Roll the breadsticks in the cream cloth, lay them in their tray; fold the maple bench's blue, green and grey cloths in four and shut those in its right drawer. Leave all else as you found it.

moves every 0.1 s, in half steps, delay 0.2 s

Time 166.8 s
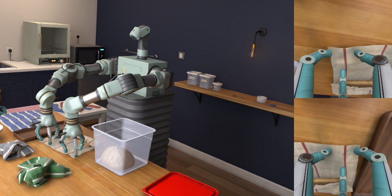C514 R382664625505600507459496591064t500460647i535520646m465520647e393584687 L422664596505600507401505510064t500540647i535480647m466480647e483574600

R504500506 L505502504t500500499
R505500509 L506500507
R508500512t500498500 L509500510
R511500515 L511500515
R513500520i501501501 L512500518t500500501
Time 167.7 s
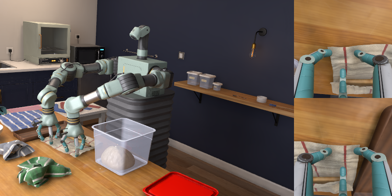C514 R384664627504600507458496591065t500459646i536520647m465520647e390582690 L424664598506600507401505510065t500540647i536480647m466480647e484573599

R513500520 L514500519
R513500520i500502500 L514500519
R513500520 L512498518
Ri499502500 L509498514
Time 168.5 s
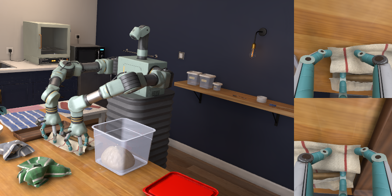C514 R387664632505600507458495591065t500460647i535521646m465520647e387580694 L427664602506600507401505510064t500540647i535480646m466480647e486572598

hold
Ri500500501
R502502505 L503502503
R503504503t500502500i497498500m503498500 Lt500497499i497502500m504503499
R501504503t500506499i492495498m508496498 L502504501t500493498i492505498m509506497
R502504501500500500500t500510498i488493497m512493497 L502504501500500500500t500488498i486508497m514508496
R500504500t500512497i485491496m514492496 L500502500t500488497i486508496m513508496
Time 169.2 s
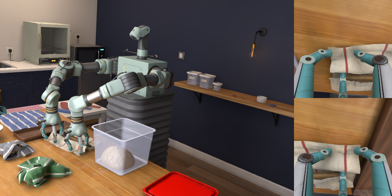C514 R386664632504600507458495591060t500462646i533519646m468519646e387580694 L427665603506600507401505510058t500538646i532481646m469482646e486572598

Rt500512498i488493497m511493497 L501502498t500489498i490506497m510506497
R497500501499500502500t500510498i491495498m509495498 Lt500490498i492505498m508504498
Rt500508499i493496499m507496499 L501498498497500501500t500493499i494503499m506503499
R499498502i496498500m504498500 L500498500t500495500i496502500m504502500
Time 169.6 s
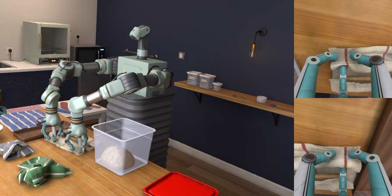C514 R386665631504600507458496591029t500474644i518510643m482510643e387581694 L427665602505600507401505510028t500525644i518490642m483490642e486573598

R499498502t500506499i496497499m504497499 L498496499t500496500i497502500m504502500
R500498500497500501500t500503501i499499501m501499501 L498496499t500498501i499501501m502501501
Rt500503500i497498499m503498499 Lt500496500i497502500m504502500
R500498500t500501501i499499501m501500501 L501498498497500501500t500498500i498501500m502501500
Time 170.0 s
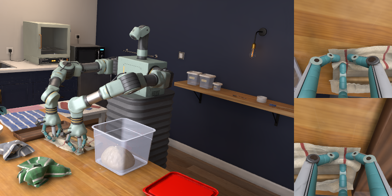C514 R386665631504600506458496591017t500481643i513508642m486507642e387581694 L426665602505600506401504510017t500519643i514492642m487492642e486572598

R500498500t500503500i496498499m504498499 L501498498t500495499i495503499m505503499
R500498500i498499500m503499500 L499498497t500506503i508496504m491495504
R500498500t500505499i495497498m506497498 Lt500505503i505497504m495497504
R500498500497500501500t500505499i495497498m505497498 L498498499499500502500t500500501i499500501m501501501
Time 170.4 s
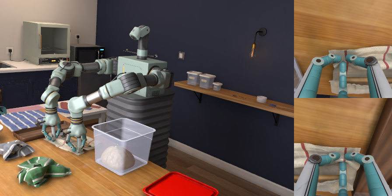C514 R386665630504600506458496591011t500484644i510506642m489506642e387581694 L426665601505600505401504510013t500517644i512493643m489493643e486572598

R498498499t500505499i495497498m505497498 Lt500494498i490505496m510506495
Rt500504499i495498498m505497498 L500500500t500492497i489506495m512507494
R498498499 L500500500t500493498i491505496
R500498500499500502500t500503499i495498498m506498498 L500498500497500501500m505503498
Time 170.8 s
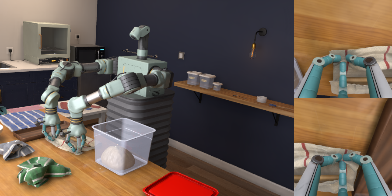C514 R385666630503600505458497591003t500489643i508504642m492504642e387581694 L426665601504600505401503510004t500513643i508495642m493496642e486573598

R500496500i494498498 L500496500t500497499i495502498m505502498
R500496500t500503499m506497498 L500496500t500505504i505496505m495496505
R500496500497500501500i494497497 L499496497t500503504i503497505m496497505
R500498500t500504499i493497497m507497497 Lt500501503i502498504m498498504
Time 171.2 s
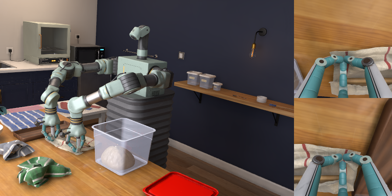C514 R385665629503600504458497591003t500490643i508504643m492504643e387581693 L425665600503600504401503510002t500511643i507496643m493497643e486572598

R498498499 L500500500499500502500t500499502i499501502m501500502
Rt500505498 L500502500t500497501i498502501m503501501
Rt500505498i492497496m508496496 Lt500497501i497502501m504502501
Lt500496500i496503500m504503500
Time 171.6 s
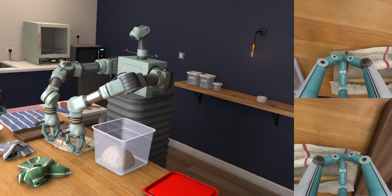C514 R384665629502600503458498591002t500490644i508503643m492504643e387581693 L425665600503600504400502509002t500510646i507495646m492495647e486572598

L502504501498500499500t500495500i496503500m505503500
Rt500506498i492496496 L502504501t500494500i495503500m505503500
Lt500494499i495503499m506504499
Rt500506497m509496495 Lt500495498i496503498m505503498
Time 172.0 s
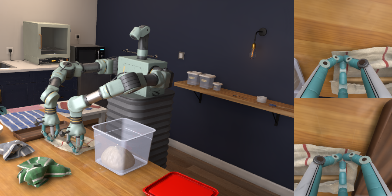C514 R384665629502600503458498591002t500490644i508504643m492504643e387582693 L425664599503600503400502509000t500508648i506496648m494496648e486572598

Ri491496495 Lt500490495i489507493m511507493
Rt500506497m509495495 Lt500486493i484510490m516510490
Lt500484491i481511487m519511487
Li482511488
L504502501t500487492i484510489m517510489
L503496503t500494495i492505493m509505493
L505490504t500502498i501500497m499500497
L505484504t500506499i506497498m494497498
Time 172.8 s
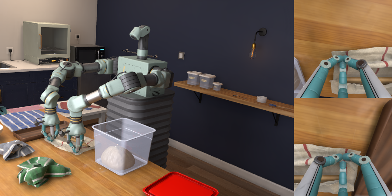C514 R384665629502600503458498591001t500491644i508503643m492504644e387582693 L425664599503600503400503509000t500507648i505497648m495497648e486572598

R501498503499500502500 L504480506i505497499m495497499
L504484506t500506500i506496500m494496500
L504488506t500507500i506496501m494496501
L504492506
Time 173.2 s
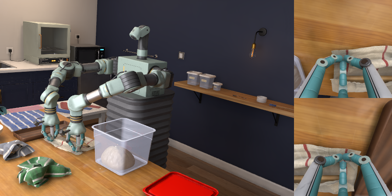C514 R384665629502600503458498591001t500491644i508503643m492505644e387581693 L425663600503600503400503509008t500512647i510494646m490494646e487570598

Lt500506500i506497500m494497500
Li504498500m496498500
L503496503t500505500i505497500m495497500
L505494504
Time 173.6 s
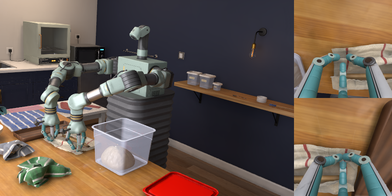C514 R384665629502600503458498591001t500491644i508502643m492505644e387581693 L426662600503600503400503509022t500520646i516490647m484491647e487570598

Lt500505500i505497500m495497500
L504496506
Lt500505500i505497500m495497500
L502496505
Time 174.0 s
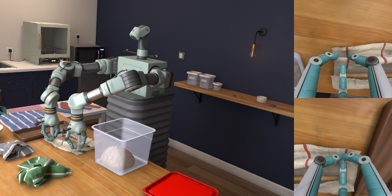C514 R384665629502600503458498591001t500491644i508502643m492505644e387581693 L426661600503600503400503509034t500525646i521487647m479488647e487569597

hold
Lt500501500
Lt500503500i503499500m497498500
L503498503t500503500
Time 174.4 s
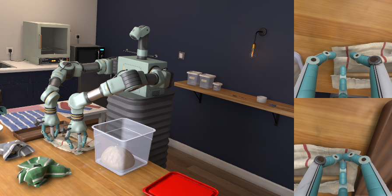C514 R384665629502600503458498591001t500491644i508502643m492505644e387581693 L426661601503600503400503509043t500529647i525485647m475485647e487569597

Li502499500m498499500
hold
L503496503t500503500i503498500m498499500
hold
L503496503m498499500
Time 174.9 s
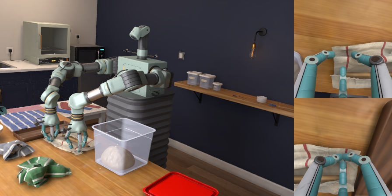C514 R384665629502600503458498591001t500491644i508502643m492505644e387581693 L426661601503600503400503510049t500533647i528484647m472484647e487569597

hold
Lt500503500i502499500m497498500
hold
Li502499500
hold
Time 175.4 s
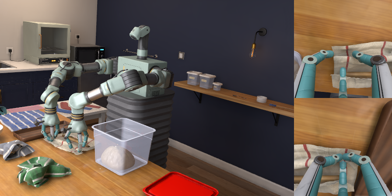C514 R384665628502600503458498591001t500491644i508502643m492505644e387581693 L426661601503600503400503510057t500537647i532482647m468482647e487569597

Lt500503500i503498500m497498500
hold
hold
Lm499500500
hold
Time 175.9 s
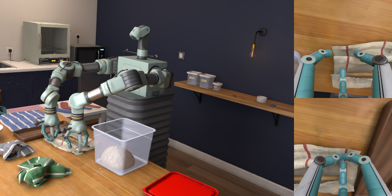C514 R384665629502600503458498591001t500491644i508502643m492505644e387581693 L426661601503600503400503509064t500540647i535480647m465480647e487569597

hold
L497500503
L492504503
L488508504499500502500
L486508503
L488508502
L495506502
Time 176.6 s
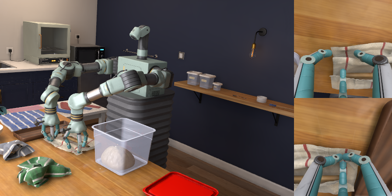C514 R384665628502600503458498591001t500491644i508502643m492505644e387581693 L425662601503600503400502509064t500540647i535480647m465480647e486570598

L499508502
L501506503
L503508503
L503506503i499500500m501500500
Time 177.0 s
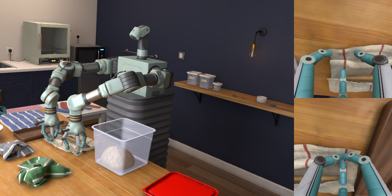C514 R384665629502600503458498591001t500491644i508502643m492505644e387581693 L424664601502600503400502509064t500540647i535480647m465480647e485571598

L505504504t500496500i495503499m506503499
L506500507t500497500i497502500m503502500
L509500510t500497499i496502499m504502499
L510500513t500492499i491505498m509505498
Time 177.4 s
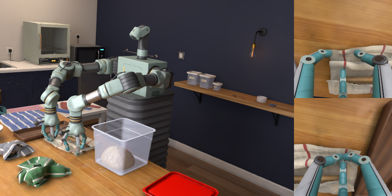C514 R384665629502600503458498591001t500491644i508502643m492505644e387581693 L424665601502600503400502510060t500538647i533481646m468481647e485572598

L510500513t500488497i486508496m514508496
L508498512t500489497i487507496m513508496
L508498512t500491498i489506497m510506497
L508496512t500493499i493504498m507504498
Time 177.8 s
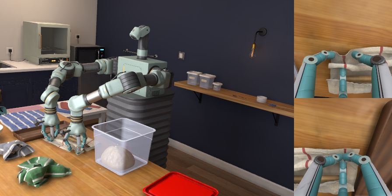C514 R384665629502600503458498591001t500491644i508502643m492505644e387581693 L425665603502600503400502509037t500529645i522487644m478487644e486572598

L508496512t500494499i495503499m505503499
L509496510t500495499i496503499m505503499
L508498512t500495500i496502500
L507498509i496502500m504502499
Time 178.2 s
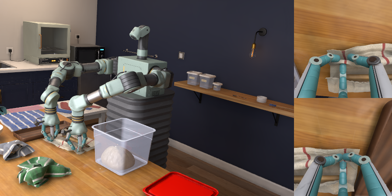C514 R384665629502600503458498591001t500491644i508502643m492505644e387581693 L426665604502600503400502509018t500520643i513492641m487492642e486571598

Lt500496500i496502500m504502500
Lt500496499i496502499m504502499
L501498503t500496499i496502499m504502499
L500498500t500496500i496502499m504502499
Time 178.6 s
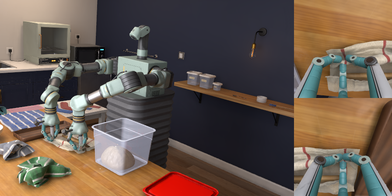C514 R384665629502600503458498591001t500491644i508502643m492505644e387581693 L427665605502600503400502509008t500515643i509495641m491495641e487571597

L498498499m504502499
L498498499t500497500i496502499m505502499
L498496499t500497499i495503498m506503498
L499496497t500496499
